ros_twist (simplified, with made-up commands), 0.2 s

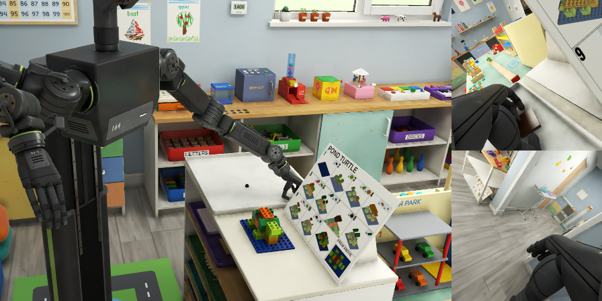R 277 -441 420, -1 0 -100, 92 -39 0, 81, tips 13 -10 103, 18 89 104, 3 90 105, -11 90 102, -24 88 86. L 432 577 3, 14 -22 -97, -87 -49 -1, 27, tips 14 -12 90, 13 -67 92, 5 -37 62, -9 -34 56, -18 -33 50. Base. Camera 926 -1014 910, -41 82 -40, 88 47 5

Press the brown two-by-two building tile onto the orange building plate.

right_twist: {linear: {x: 0.000, y: 0.000, z: 0.000}, angular: {x: 0.00, y: 0.00, z: 0.00}}
right_gripper: {position: 0.081}
right_thumb: {thumb_x: 0.000, thumb_y: 0.000, thumb_z: 0.000}
right_index: {index_x: 0.000, index_y: 0.000, index_z: 0.000}
right_middle: {middle_x: 0.000, middle_y: 0.000, middle_z: 0.000}
right_ring: {ring_x: 0.000, ring_y: 0.000, ring_z: 0.000}
right_little: {little_x: 0.000, little_y: 0.000, little_z: 0.000}
left_twist: {linear: {x: 0.000, y: 0.000, z: 0.000}, angular: {x: 0.00, y: 0.00, z: 0.00}}
left_gripper: {position: 0.027}
left_thumb: {thumb_x: 0.000, thumb_y: 0.000, thumb_z: 0.000}
left_index: {index_x: 0.000, index_y: 0.000, index_z: 0.000}
left_middle: {middle_x: 0.000, middle_y: 0.000, middle_z: 0.000}
left_ring: {ring_x: 0.000, ring_y: 0.000, ring_z: 0.000}
left_little: {little_x: 0.000, little_y: 0.000, little_z: 0.000}
cmd_vel: {linear: {x: 0.000, y: 0.000}, angular: {z: 0.00}}
